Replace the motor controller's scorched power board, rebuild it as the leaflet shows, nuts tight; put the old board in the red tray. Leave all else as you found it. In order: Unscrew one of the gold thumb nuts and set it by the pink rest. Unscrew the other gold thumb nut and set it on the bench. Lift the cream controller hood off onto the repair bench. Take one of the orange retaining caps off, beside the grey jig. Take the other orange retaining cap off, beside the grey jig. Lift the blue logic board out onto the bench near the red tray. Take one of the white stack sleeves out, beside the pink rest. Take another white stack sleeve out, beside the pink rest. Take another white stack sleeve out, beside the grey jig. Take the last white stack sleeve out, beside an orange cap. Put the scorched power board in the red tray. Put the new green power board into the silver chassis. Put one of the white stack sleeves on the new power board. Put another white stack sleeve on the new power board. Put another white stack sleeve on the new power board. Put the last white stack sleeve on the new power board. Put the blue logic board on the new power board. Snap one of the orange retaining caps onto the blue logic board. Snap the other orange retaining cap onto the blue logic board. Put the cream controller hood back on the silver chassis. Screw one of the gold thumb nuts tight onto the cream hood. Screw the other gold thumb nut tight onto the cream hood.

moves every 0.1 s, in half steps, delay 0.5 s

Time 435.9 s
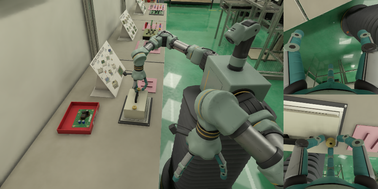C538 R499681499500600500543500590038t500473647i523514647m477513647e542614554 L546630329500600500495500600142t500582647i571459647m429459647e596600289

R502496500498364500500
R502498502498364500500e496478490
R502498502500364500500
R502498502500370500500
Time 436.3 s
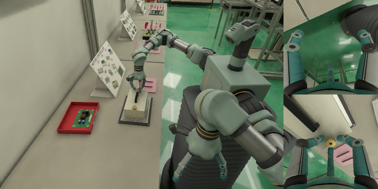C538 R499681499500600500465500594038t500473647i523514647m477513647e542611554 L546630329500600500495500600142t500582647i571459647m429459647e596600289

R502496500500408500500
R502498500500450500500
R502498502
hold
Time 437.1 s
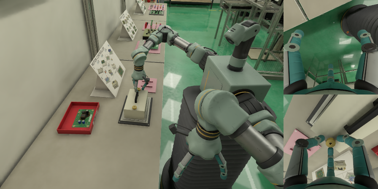C538 R499681499500600500402500483038t500473647i523514647m477513647e542605553 L546630329500600500495500600142t500582647i571459647m429459647e596600289

Rt500506500i495497500m505498500
Rt500505500i495497500m505497500
Rt500503499i496498499m503498499
Rt500510495i487492493m512493493
Rt500518490i478487485m522487486
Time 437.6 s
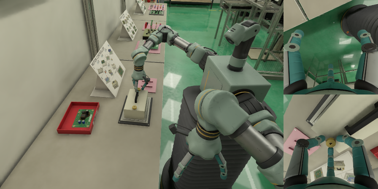C538 R499681499500600500402500481033t500476647i521513647m479512647e542605552 L546630329500600500495500600142t500582647i571459647m429459647e596601289

Rt500521488i474485482m525485483
R502496500500524500500t500521488i473485481m525485482
R502496502500566500500m525485483
R502496502500606500500
R502494502500628502500i474484482
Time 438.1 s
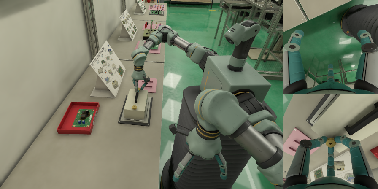C538 R499681499500600500402500481023t500481647i517510647m483510646e542605552 L546630329500600500495500600142t500582647i571459647m429459647e596601289

R502494502500636502500t500521489
R502496502500636502500
R500496502500638500500
R502496502500638500500
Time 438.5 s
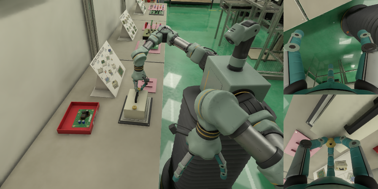C538 R499681499501600500400501493020t500482645i516510646m484509645e541605553 L546630329500600500495500600142t500582647i571459647m429459647e596601289

R502494502500638500500
R502496502500636502500
R502494502500636500500
R502496502500636500500
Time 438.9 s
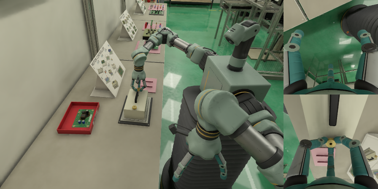C538 R499681499500600500423500564020t500482646i516509646m484509645e542608553 L546630329500600500495500600142t500582647i571459647m429459647e596601289

R502494502500638500500e498514500
R502494502500638500500
R502494502500638502500
R502496502500638500500
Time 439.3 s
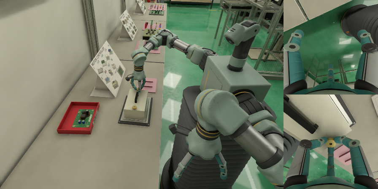C538 R499681499500600500492500600020t500482646i516509646m485509645e542612554 L546630329500600500495500600142t500582647i571459647m429459647e596601289

R502494502500636500500
R502494502500636500500
R502494502500636500500
R502494500500638500500
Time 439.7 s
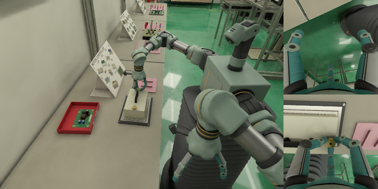C538 R499681499500600500566500575020t500482646i516509646m484509645e542615554 L546630329500600500495500600142t500582647i571459647m429459647e596601289

R502494500500638500500
R502494500500638500500e495516497
R502494500500636500500
R502494500500636500500
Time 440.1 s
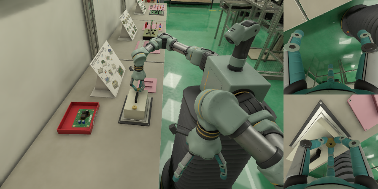C538 R499681499500600500600500506020t500482646i515509646m484509645e542618555 L546630329500600500495500600142t500582647i571459647m429459647e596601289

R502494500500636500500
R502494502500638500500
R502494502500638500500
R502494502500638500500
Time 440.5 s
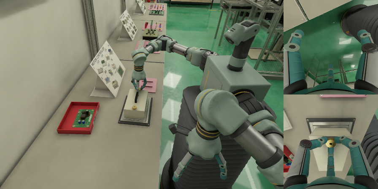C538 R498681499500600500574500432020t500482646i516509646m484509645e542622555 L546630329500600500495500600142t500582647i571459647m429459647e596601289

R502494500500614500500
R502494500500570500500
R502494500500530500500
hold
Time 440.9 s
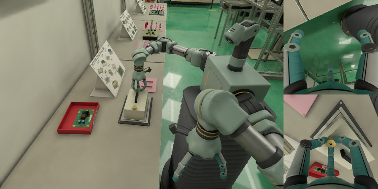C538 R499681499500600500503500400020t500482646i516509646m484509645e542626555 L546630329500600500495500600142t500582647i571459647m429459647e596601289

hold
hold
hold
hold
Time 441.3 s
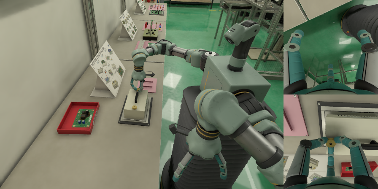C538 R499681499500600500440500420020t500482646i516509646m484509645e542630554 L546630329500600500495500600142t500582647i571459647m429459647e596601289

R502492500
R502490500
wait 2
R502492500t500516492i479488488m520488488
Rt500506498i493496497m507496497
R502494500498498500500t500499500i501500500m499500500
R502494500500490500500t500498500i502501500m498501500
R502496500500454500500t500497499i502501499m498502499
R502498500500412500500t500497499i503502499m497502499
R502498500500380500500t500495500i505503500m496503500
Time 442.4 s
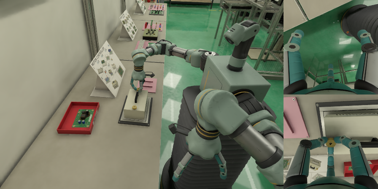C538 R499681499500600500437500422020t500482646i516509646m484509645e541630554 L545630329500600500495500600142t500582647i571459647m429459647e596601289

R502498502500368500500m496502501
R504498501500364500500m497502501
R504498501500364500500
R502498502500364500500t500499500
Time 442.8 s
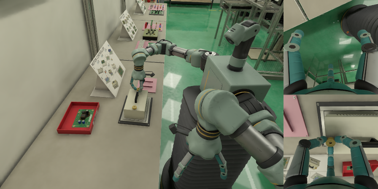C538 R498680499500600500443500418026t500479646i518510646m482510646e541629554 L546630329500600500495500600142t500582647i571459647m429459647e596601289

R502498502500364500500
R500498502500364500500e500472500
R502498502500362500500
R502498500500362500500
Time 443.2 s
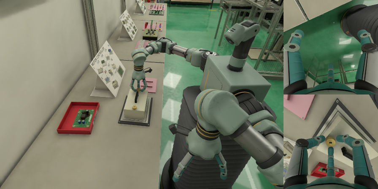C538 R498680499500600500512500401035t500474646i522513646m478513646e541625555 L546630329500600500495500600142t500582647i571459647m429459647e596601289

R504498499500362500500
R502498500500364500500
R502498502498364500500
R500498502498364500500
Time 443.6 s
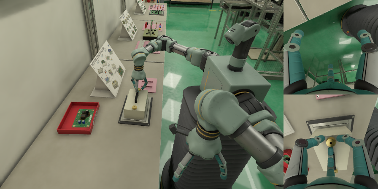C538 R498680499500600500579500439036t500473646i523513646m478512646e542621555 L546630329500600500495500600142t500582647i571459647m429459647e596601289

R502498502498364500500
R502496502500364502500
R502496500500364502500
R502496500500364502500
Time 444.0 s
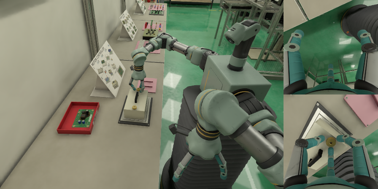C538 R499681499500600500599499514037t500473646i523513646m477513646e541617554 L546630329500600500495500600142t500582647i571459647m429459647e596600289

R502498502500364500500
R502498502500364500500
R502498502500364500500
R502498500500362500500
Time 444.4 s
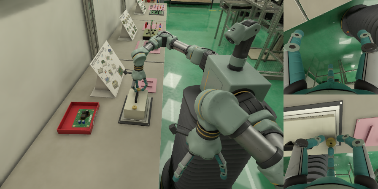C538 R498681499500600500559500580037t500473646i523513646m477513646e542614554 L546630329500600500495500600142t500582647i571459647m429459647e596600289

R502498500500362500500e497478492
R502498500500362500500
R502498502500364500500
R502496502500364500500
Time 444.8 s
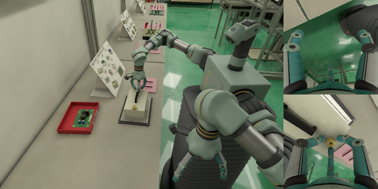C538 R499681499500600500484500599037t500473646i523513646m477513646e542611554 L546630329500600500495500600142t500582647i571459647m429459647e596600289

R502496502500372500500
R502498502500408500500
R502498502500450500500
hold
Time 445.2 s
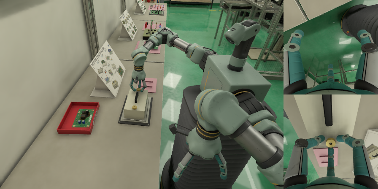C538 R498681499500600500418500557037t500473646i523513646m477513646e542608553 L546630329500600500495500600142t500582647i571459647m429459647e596601289

hold
hold
hold
Ri501500500
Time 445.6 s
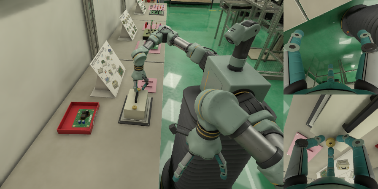C538 R499680499500600500401500488037t500473646i523513646m477513646e542605553 L546630329500600500495500600142t500582647i571459647m429459647e596600289

R502500502i501500500
R502502502i501500501
Ri502500501
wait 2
Rt500503500i497498500m503498500
Rt500510500i495497500m508495500
